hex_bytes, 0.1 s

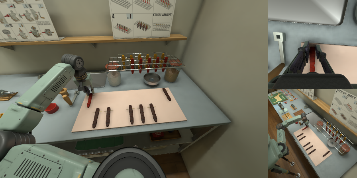R -304 442 443, -4 99 15, 98 1 17, 20. Base. Head -6 43. Camera 476, 0 68 73, 100 0 0

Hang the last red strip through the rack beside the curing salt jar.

7CD83274F81183D803E75800800800800800
